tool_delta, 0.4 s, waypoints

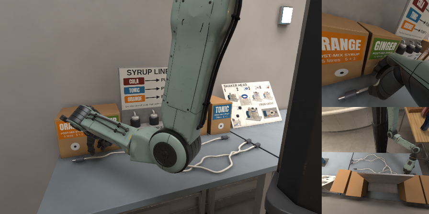R -290 387 734, -28 94 21, 41 -7 91, 32, tips 19 31 149, 31 82 150, 8 82 150, -13 48 80. Base. Camera 438, 0 26 97, 100 1 0

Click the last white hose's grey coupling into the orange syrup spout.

R497501503489498530499t500500500i500500500m500500500r500500500 B500500501
